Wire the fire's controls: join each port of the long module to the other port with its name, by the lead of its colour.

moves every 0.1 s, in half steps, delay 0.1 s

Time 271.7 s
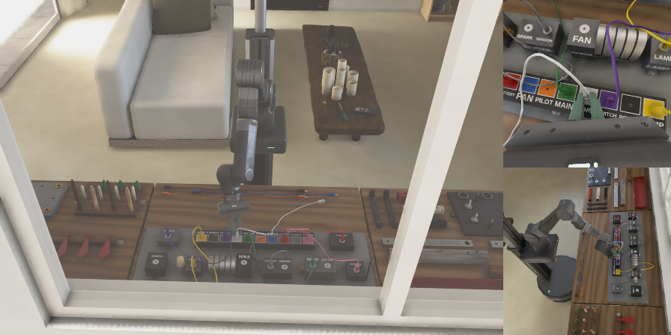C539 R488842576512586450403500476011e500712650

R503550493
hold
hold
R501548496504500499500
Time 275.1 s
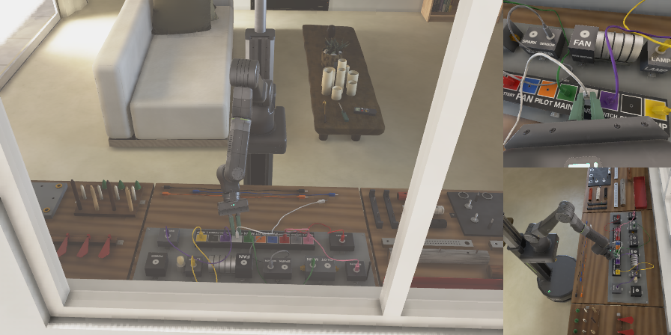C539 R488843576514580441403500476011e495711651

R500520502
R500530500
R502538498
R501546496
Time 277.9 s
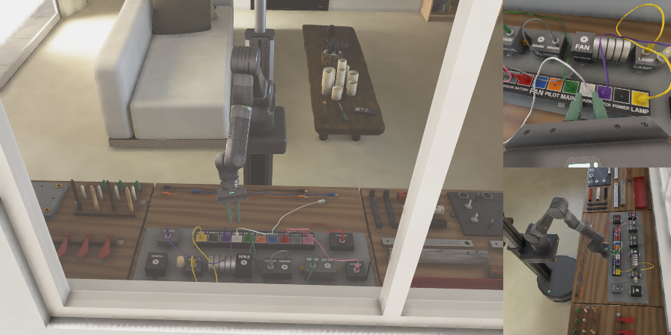C539 R486830583512581443402500479019e496703659

R502436512521520502500
R506440509521522502500
R516444511523524504500
R528450517525526503500
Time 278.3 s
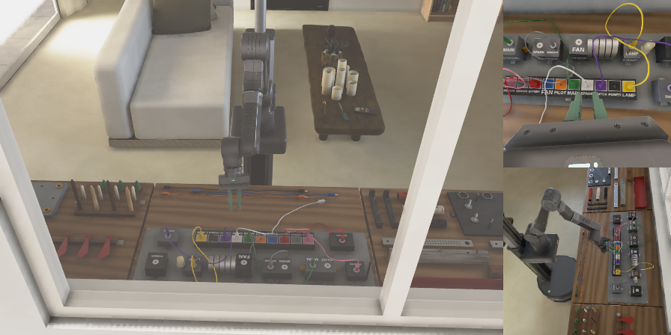C539 R487817585504589455400501493019e504694668

R539460525527526501500
R547472532526526499500
R551482535526528497500
R556488536526528495500
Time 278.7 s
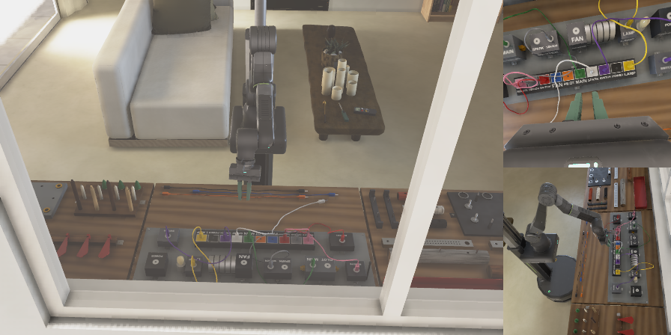C539 R496809591496596474401499513019e511690673

R558494536525526493500
R556498538527524491500
R556500538527524491500
R556502536524526489500
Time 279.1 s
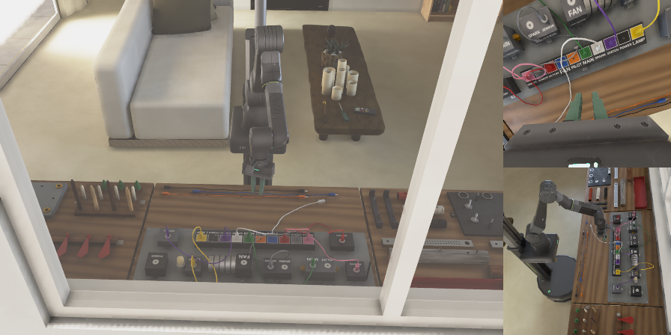C539 R509808599498600494405500532019e517690673

R556502536524526489500
R554504539524526487500
R556506538522526486500
R556508536522524486500
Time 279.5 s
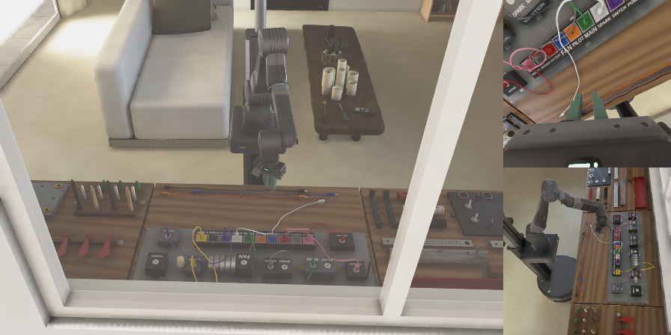C539 R521809607506599512414500551019e521691672

R556508536521524484500
R554510537521526482500
R554514537521526482500
R554516537521526482500
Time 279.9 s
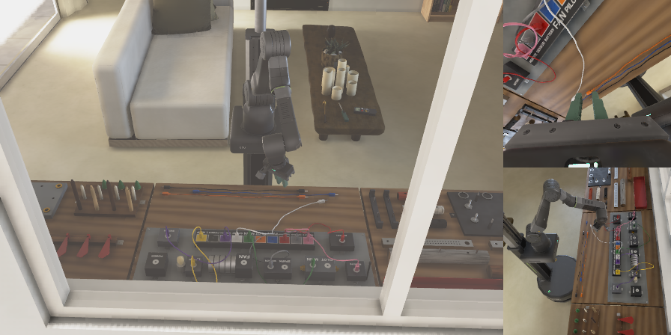C539 R533811615522594525425500566019e522693670

R551520535519526480500
R549522535516526479500
R549526533516524479500
R547532532514524479500
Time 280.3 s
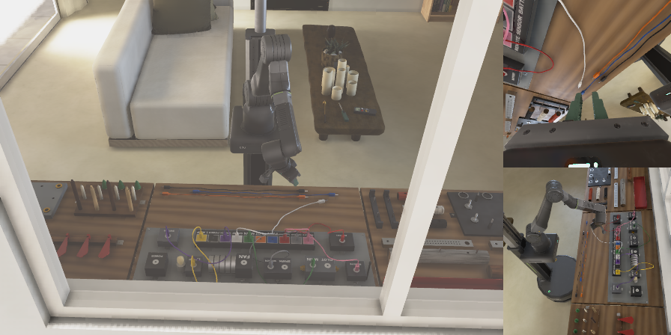C539 R545816622541586532439499580019e523695667

R544538528514526477500
R540542527514526475500
R533548524512526475500
R528554521510526476500
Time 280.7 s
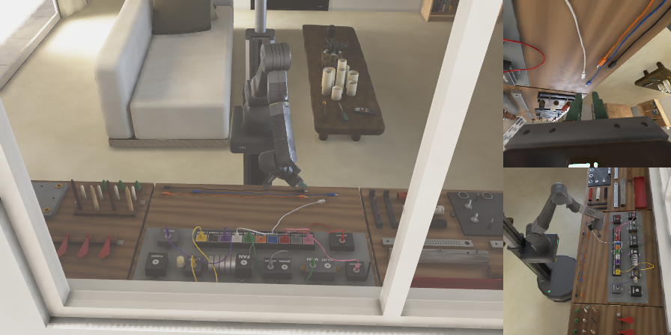C539 R555825628561573531456499590019e523701661

R522558518508524476500
R515560513506522478500
R508552509505516483500
R505540505502510489500
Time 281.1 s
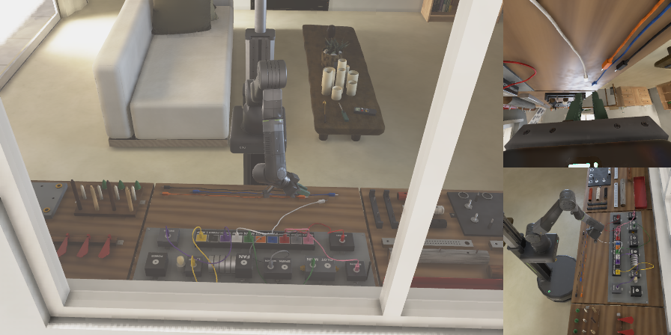C539 R559838631577560523472499596019e519712650

R501524504
hold
R500500502500500500500
hold
hold
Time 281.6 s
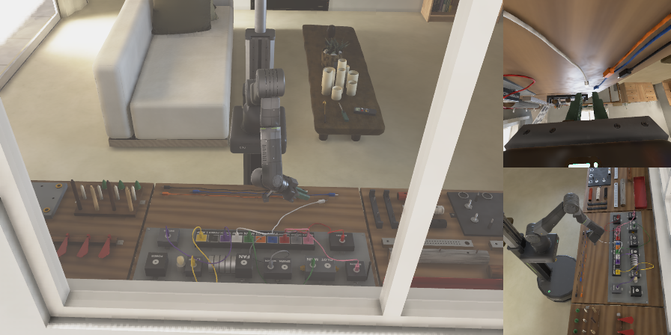C539 R559843632579558521475500597019e518718645

hold
hold
R498498500
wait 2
R502500502
R515504505
R530510510
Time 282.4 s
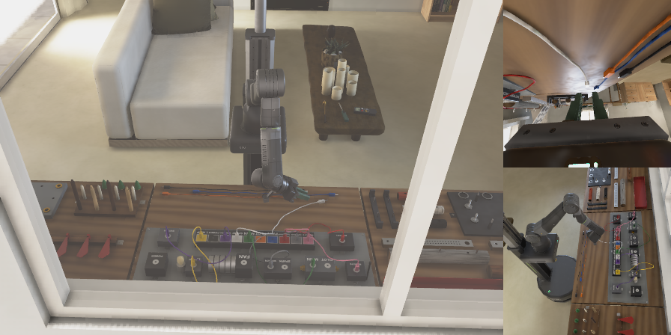C539 R560843632579558521475500597019e518718645

R545514514
R554518516
R556520516
R550522515500498500500
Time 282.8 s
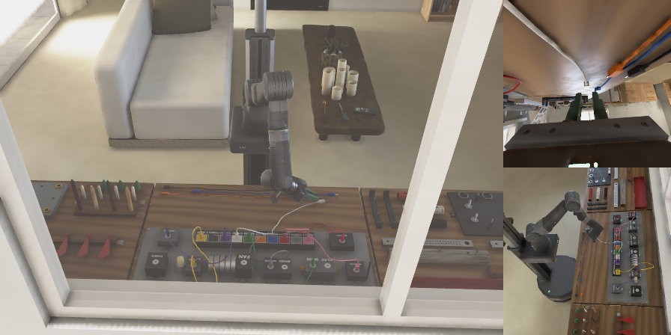C539 R570847635579558521475499597019e525720645

R530526509
R513528504
R503520504
R498510502
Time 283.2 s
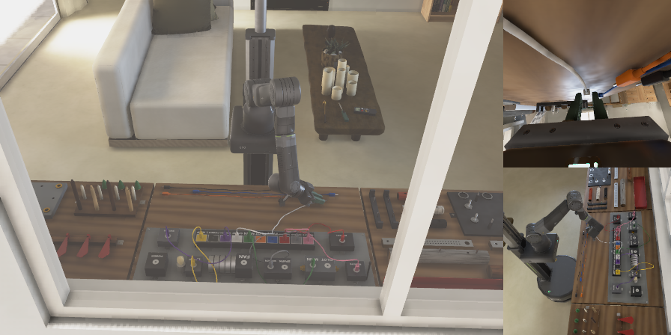C539 R576853636579558522474499597019e531725643

R498504502
hold
hold
R498502502500500500481
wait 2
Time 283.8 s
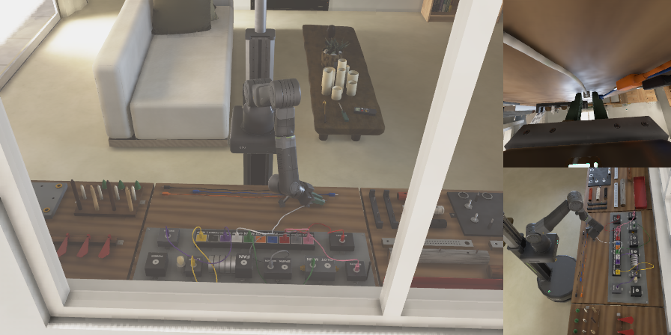C539 R576853636579557522474500597019e531727642

hold
hold
hold
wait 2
R498488502500500502500
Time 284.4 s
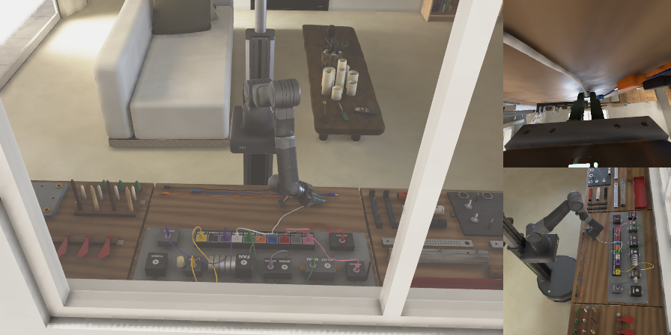C539 R576853636579557521474500597011e531727642

R498468500499500506500
R495440495496498513500
R492418489496496519500
R488410478492496524500
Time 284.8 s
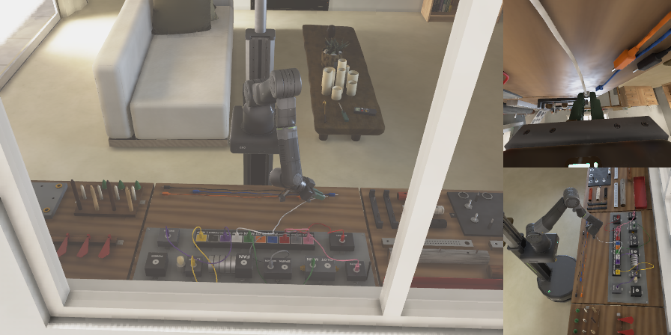C539 R576844635575563521473499596011e532719647

R486410468491494528500
R480414457491494530500
R473420446490494530500
R467430433490494530500
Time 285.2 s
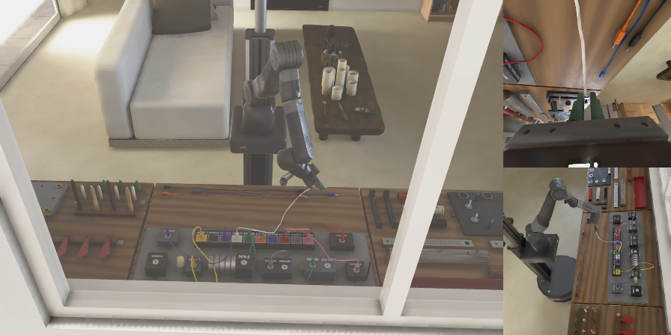C539 R572825626559578519469500595011e532700663

R463440426490494532500
R460452418488496533500
R457460413488496533500
R456470409488494533500
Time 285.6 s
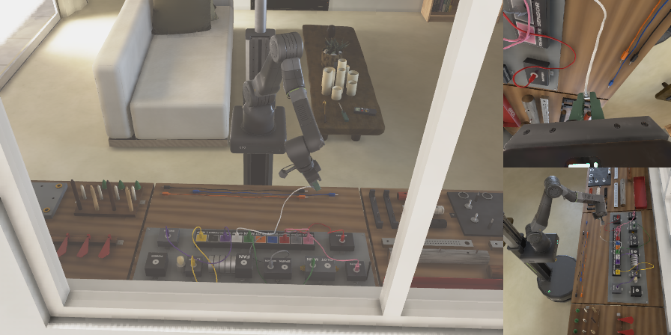C539 R564812609538592514466500594011e533695670

R456478407488494533500
R453486405486494533500
R451492403486494533500
R451498401486494531500
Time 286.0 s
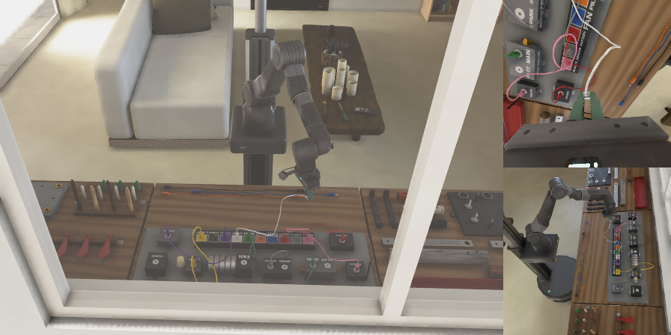C539 R554808588513599506462499592011e535700664

R451502401486494531500
R451510403486492533500
R451518403484492534500
R453528405484494532500
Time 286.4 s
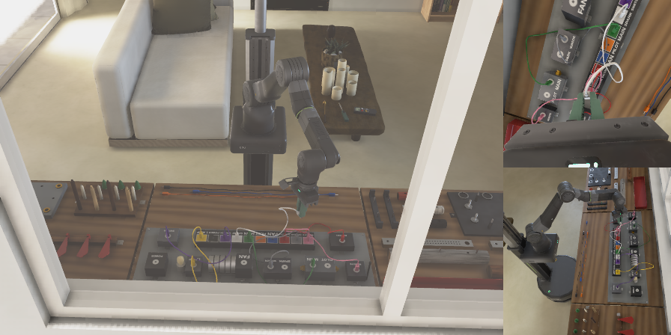C539 R544808566489599496458499591011e538712654

R455540411484494532500
R458556420486494531500
R463570432485494529500
R472582450488494523500
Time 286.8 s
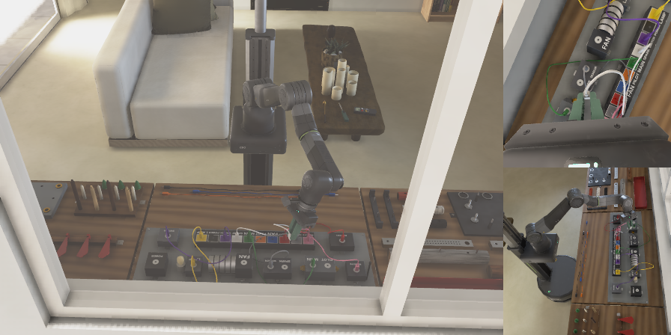C539 R535817547467593484455499589011e541729643

R480584469491494516500
R487568484494496509500
R493546493
R496522501500500500500
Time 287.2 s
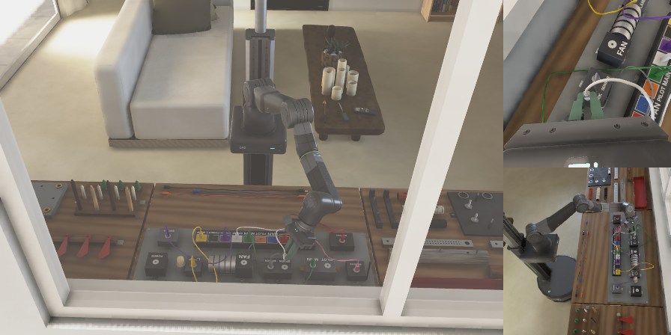C539 R532833540458588477452500588011e543744637

R498508502
R498500502
hold
hold
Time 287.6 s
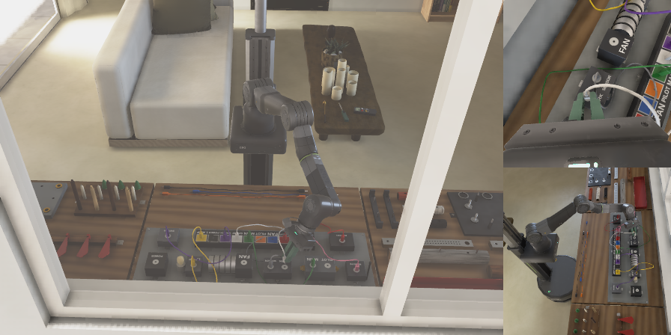C539 R532835540458588477452500588011e543747636

hold
R498510502
R499522504
R498524502
R498520502
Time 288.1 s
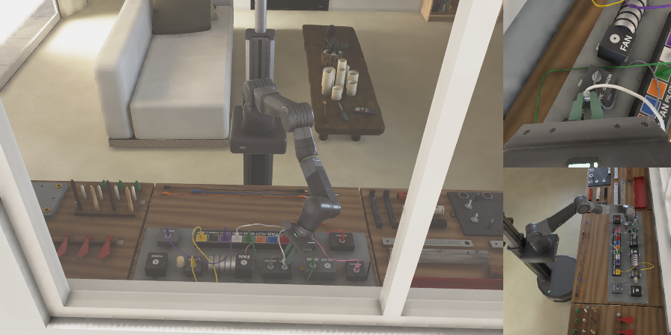C539 R532838540458588477452500588011e543748636

R498516502
R501514504
R501512504
hold
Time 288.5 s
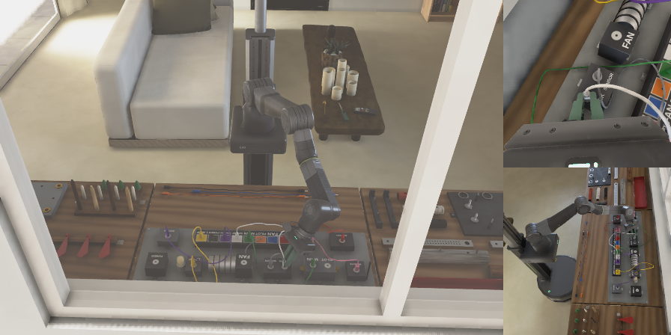C539 R532840540457587476452500588011e543750635

hold
R496520503
R494532501
R494542499502500498500
R492550500
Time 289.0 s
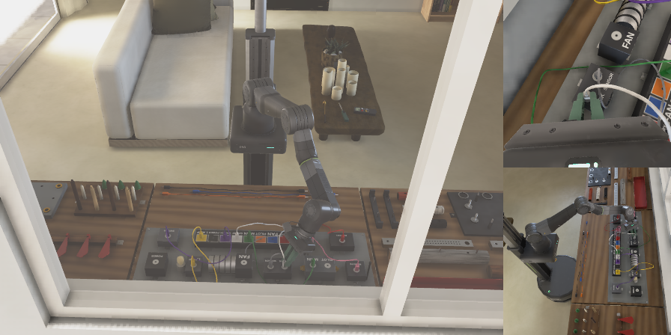C539 R532840540456587476452500588011e544751635

R492550500
R492550500
hold
hold
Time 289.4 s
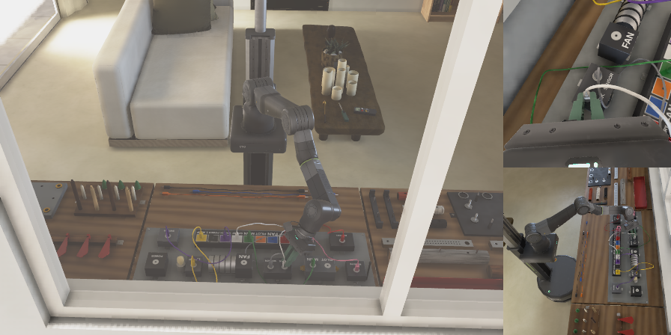C539 R532840540455586475452500588011e544752635

R492548500502500500500
R494548499500500502500
hold
hold
R489538498502498498500
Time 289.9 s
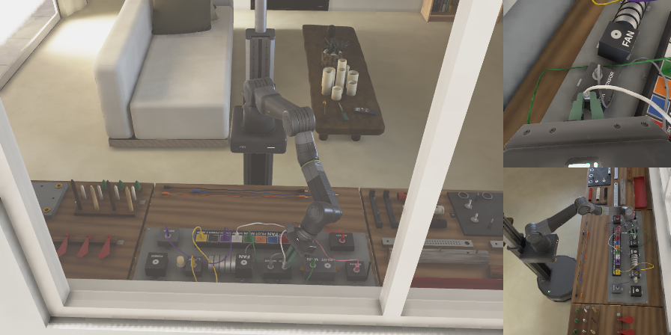C539 R532842540453584475452500588011e545753635

R489542498
R489544498
R489544498504500497500
hold
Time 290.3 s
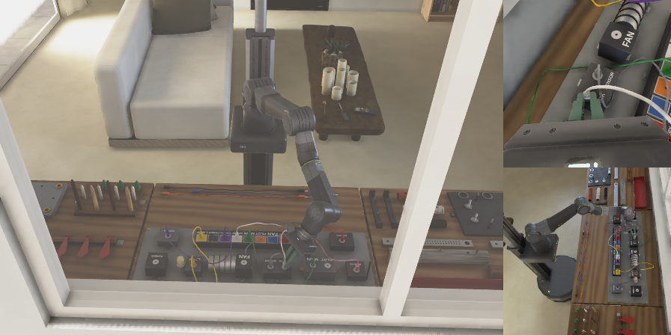C539 R532842540452584474452500588011e545753635

hold
R491532498504500497500
R494518499502500498500
R496506501
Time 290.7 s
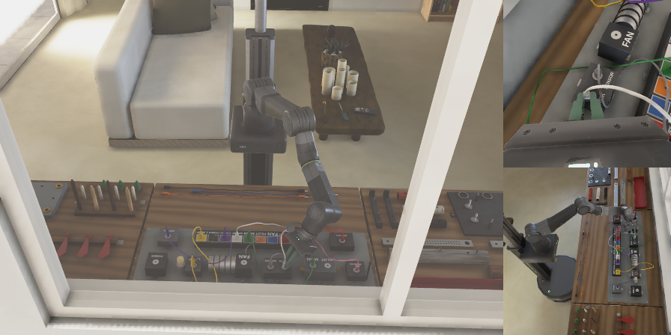C539 R532842540451583474452500588011e545754635

R498496502500500500500
R498494502
hold
hold
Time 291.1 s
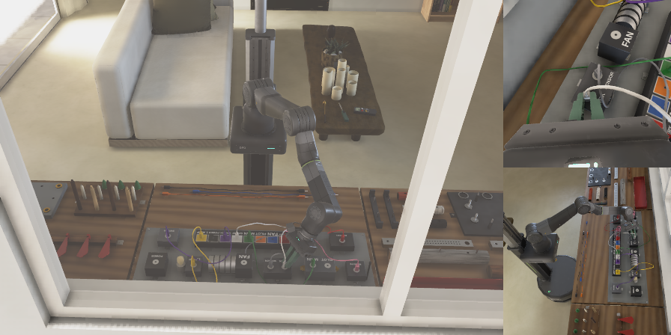C539 R532842540451584474453500588011e545752636

R496494501500498500510
R496494503500500500508
hold
R498494502
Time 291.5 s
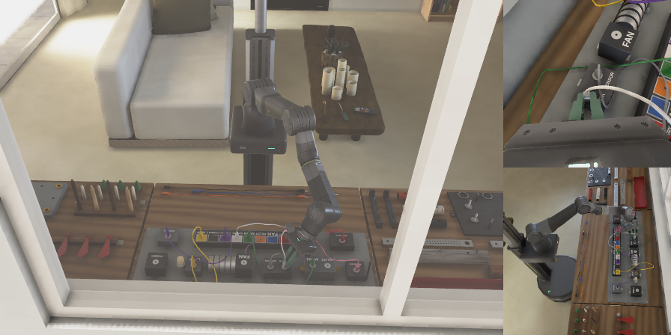C539 R532842540452584474452500588011e545751636

hold
hold
hold
hold
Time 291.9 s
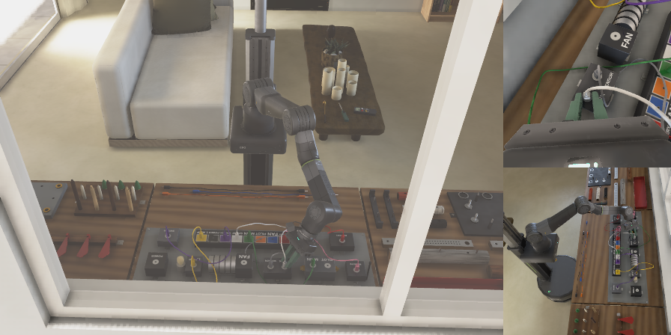C539 R532841540452584474453500588019e545751636

R505484505
R514466510500498500500
R523438514500496500500
R526418518502494498500
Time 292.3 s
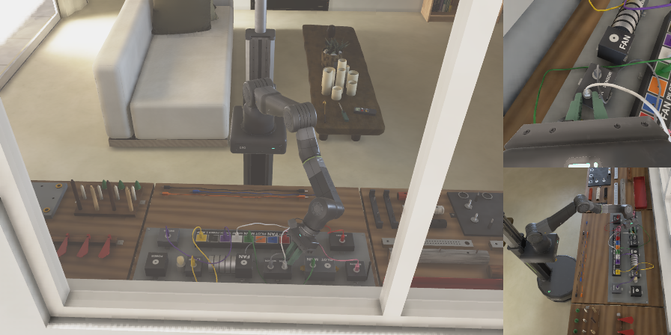C539 R534837541452584474452499587019e546748637

R519410515504486491500
R507414515508476488500
R489426518510470488500
R477440527512470486500
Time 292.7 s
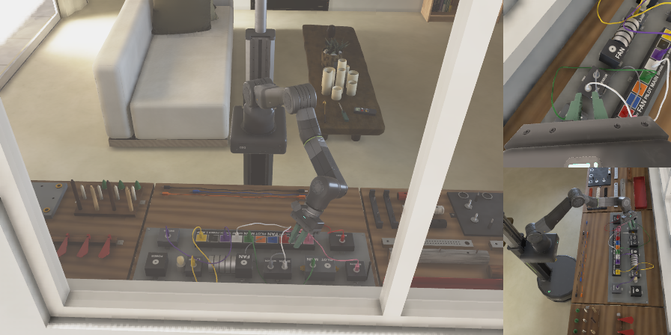C539 R538818544461587471440499580019e545732643

R462456538513468485500
R454468545514468487500
R447480551514468487500
R445486551514468489500
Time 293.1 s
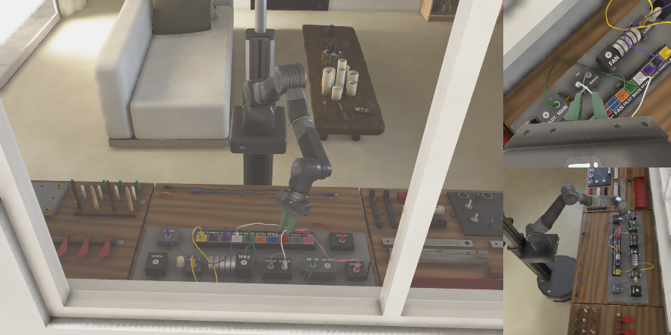C539 R529809552477593473422499563019e536716650

R443490554515468491500
R445492553517468491500
R445494553517468491500
R443496554517468493500
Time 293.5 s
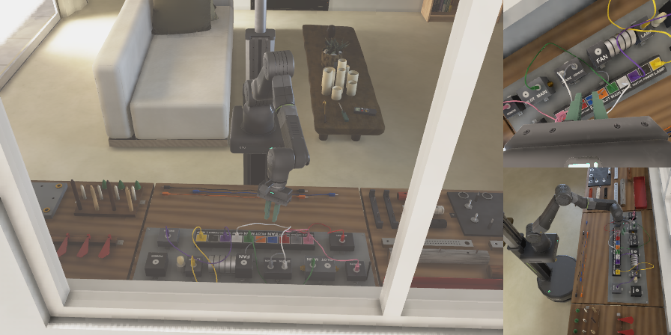C539 R517808563490597479409500542019e525706656

R443498554519466494500
R445498553520466496500
R445498553518468497500
R445500553518468497500
